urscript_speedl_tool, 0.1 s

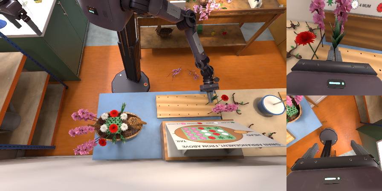R -529 424 504, -1 100 0, -92 -1 39, 110. L 460 872 314, 15 44 -89, -99 3 -16, 3. Base. Camera 960, -2 92 38, 100 2 0

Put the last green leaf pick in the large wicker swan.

speedl(in_tool([0.000, 0.000, 0.000, 0.00, 0.00, 0.00]), a=5) # right
rq_move(0) # right
speedl(in_tool([0.014, 0.080, -0.007, -0.01, 0.05, 0.01]), a=5) # left
rq_move(254) # left
set_base([0.000, 0.000, 0.00])
